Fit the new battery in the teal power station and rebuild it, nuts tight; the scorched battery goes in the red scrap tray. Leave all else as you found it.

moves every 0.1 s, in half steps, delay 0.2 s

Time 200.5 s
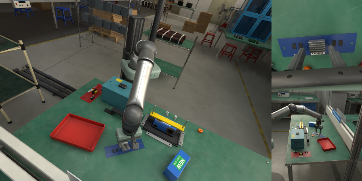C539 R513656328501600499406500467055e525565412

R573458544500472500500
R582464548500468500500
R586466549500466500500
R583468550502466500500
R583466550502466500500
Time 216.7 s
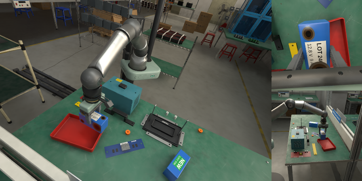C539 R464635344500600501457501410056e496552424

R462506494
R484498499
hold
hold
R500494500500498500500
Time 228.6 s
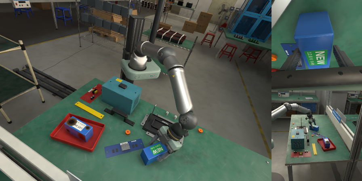C539 R548654320459589481543500410076e554570414

hold
hold
R500500500503500495500
R500500500505500487500
R500500502508500479500
R504498503512500474500
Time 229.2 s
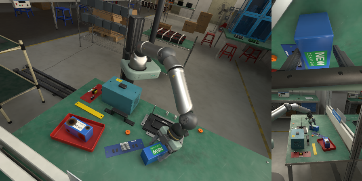C539 R549655320462591482543500410076e552570414

R504496501515500468500
R504496501515500468500
R502498500514500470500
R504498501512500474500
R502498500508500479500
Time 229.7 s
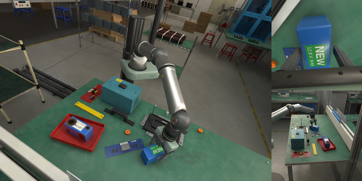C539 R549654321487599494543500410076e540574410

R502498502505500487500
hold
hold
R500500500500498500460
R500500500500500500460
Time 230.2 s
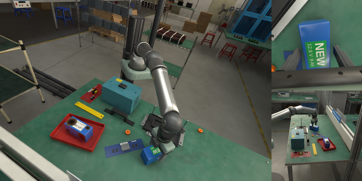C539 R550653321500600500543500410076e536576409

R500500500500500500460
R500500500500500500490
R500496500500500500490
R500484500500500500490
R500468500
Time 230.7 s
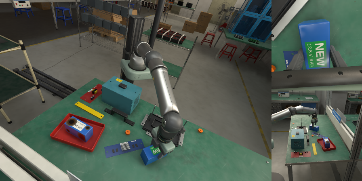C539 R550653321500600500543500410056e536577409

R500456500
R500454500
R500470500
hold
hold
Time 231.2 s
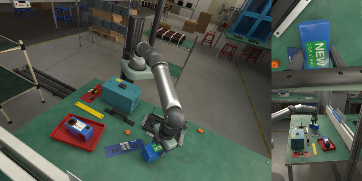C539 R550646321500600500543500410056e535573409

R506490509500506500500
R512488523500514500500
R519484537500522500500
R522482550500530500500
R523480556500534500500
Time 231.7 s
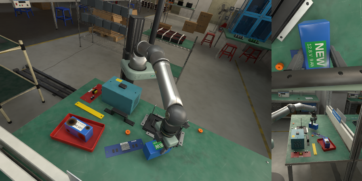C539 R552645325500600500534500406056e536565412

R524480558500536500500
R525482556502534500500
R527482557502534500500
R525482554500534500500
R525480554500534500500
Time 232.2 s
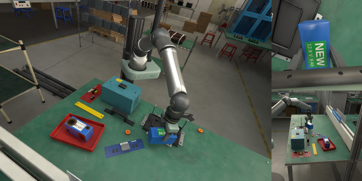C539 R559642341500600500500500400056e540547422

R525480556500534500500
R527482557500534500500
R525486554502532500500
R523492548502530500500
R515508534500522500500
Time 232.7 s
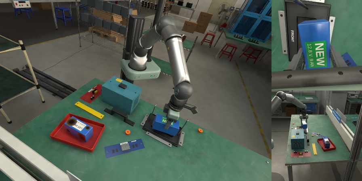C539 R566639357500600500468500405056e545535433

R510522522500514500500
R504528511
R502524502
R500520500
R500516500
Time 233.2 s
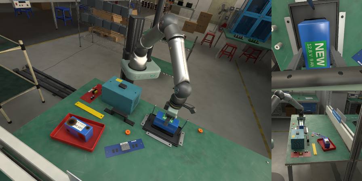C539 R568646362500600500456500410056e548535434

R500514502
R500510502
R500504500
hold
hold
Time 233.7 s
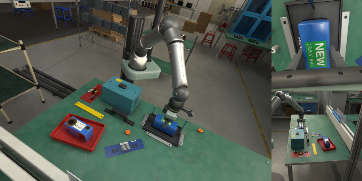C539 R568650362500600500456500410056e549537432

hold
R500500502500500500520
hold
R500502502
hold
R500498500
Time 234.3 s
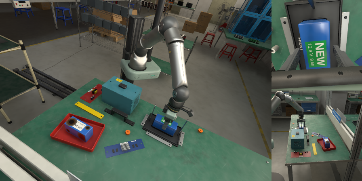C539 R568650362500600500456499410076e549537432

R500480500
R500460500
R500436500
R496418501
R483406505
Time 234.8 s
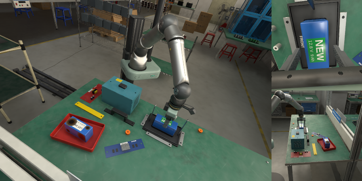C539 R568642362500600500456500410076e548534435

R468404508500500500472e482460539
R443420510e474462537
R419442514e464468533
R403466516
R397484521
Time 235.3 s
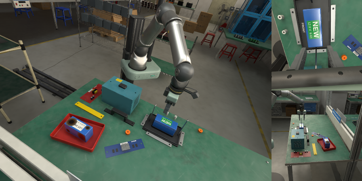C539 R556619364500600499456499410048e540523446

R395496521
R396506519
R396514519
R396518519
R397522521
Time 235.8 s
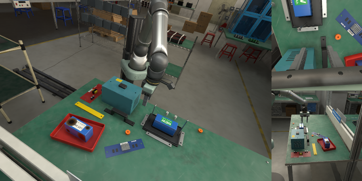C539 R530618369500600500456500410048e531519450

R398526519
R400528520
R400530520
R400528520500502500500
R398530517
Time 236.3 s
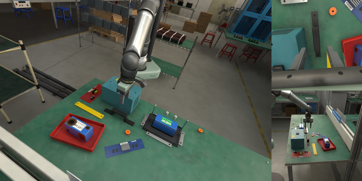C539 R498626375500600500456500410048e518520449

R398530517
R400530520
R402532520
R402536518
R411544516
